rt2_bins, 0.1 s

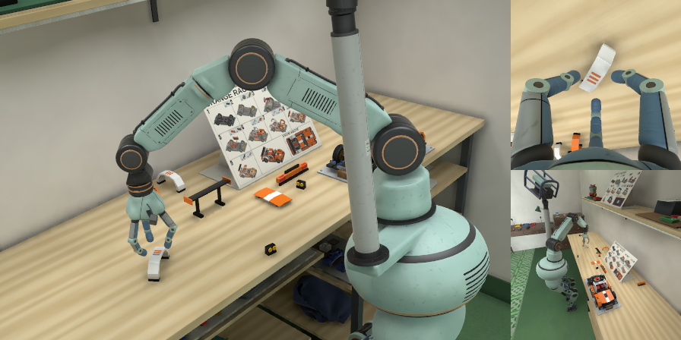R 401 402 77, -6 -3 -100, 81 59 -7, 54, tips 0 -35 147, 30 17 146, -30 18 146. Base. Camera -700 1140 928, 63 -63 -45, -73 -68 -5

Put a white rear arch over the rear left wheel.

0 128 127 121 128 128 128 199 128 129 128 128 128 128 128 128 128 128 128 128
